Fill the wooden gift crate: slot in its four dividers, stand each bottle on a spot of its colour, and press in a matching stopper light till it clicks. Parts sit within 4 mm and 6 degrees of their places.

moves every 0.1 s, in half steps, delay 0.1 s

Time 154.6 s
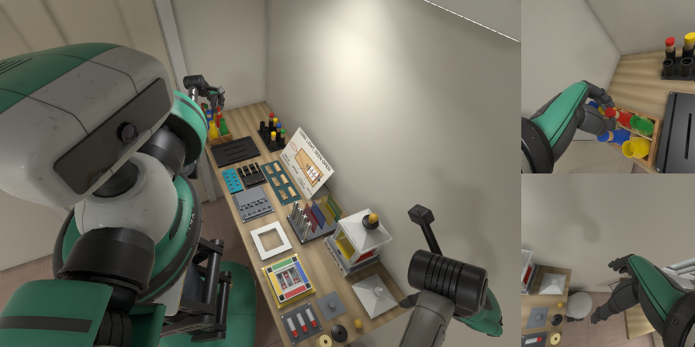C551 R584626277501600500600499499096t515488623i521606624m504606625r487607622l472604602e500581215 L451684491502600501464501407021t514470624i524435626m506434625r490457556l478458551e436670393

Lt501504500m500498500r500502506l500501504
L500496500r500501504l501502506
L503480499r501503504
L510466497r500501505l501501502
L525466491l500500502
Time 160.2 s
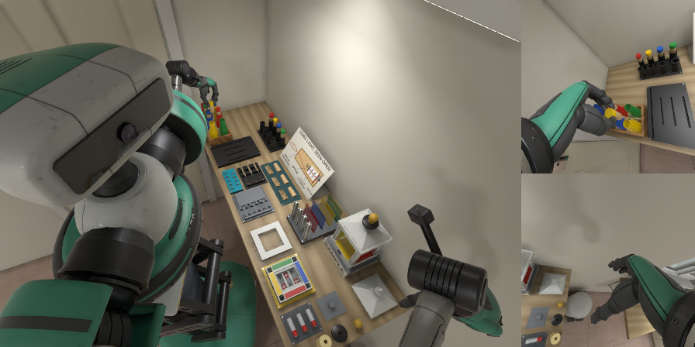C551 R584626277501600500600499499096t515488623i521606624m504606625r487607622l472604602e500581215 L445665476501600500441500419014t515468624i523440626m506438625r490458556l478458551e423667392

hold
hold
hold
hold
hold
L501516498499500502500
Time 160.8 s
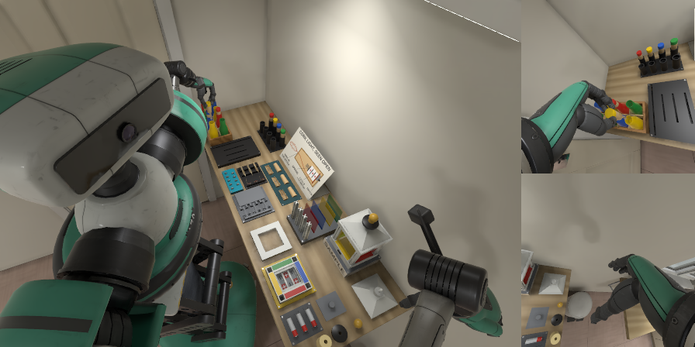C551 R584626277501600500600499499096t515488623i521606624m504606625r487607622l472604602e500581215 L445665476501600500442500419014t515468624i523440626m506438625r490458556l478458551e423667392

L503536499497500501500
L501550498497500501500
L501556498
L501550498
L498540499
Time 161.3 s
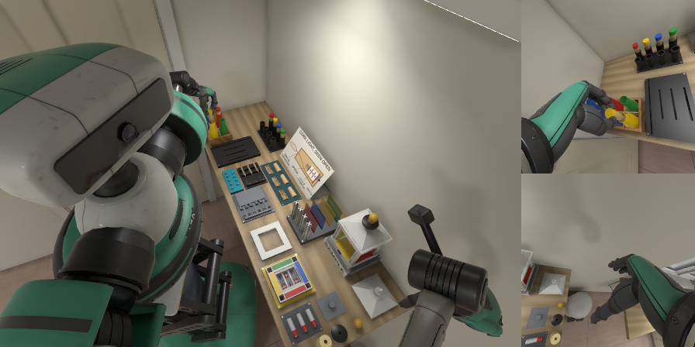C551 R584626277501600500600499499096t515488623i521606624m504606625r487607622l472604602e500581215 L445677475500600498441498419014t515468624i523440626m506438625r490458556l478458551e424669387

L498534499
L500530500t501488497i499508497m500505498r500499500
L500520500t500496499i500503499m500502499
Lt500501500i500499500m500499500r500501500
Lt500501500i500498500r500501500
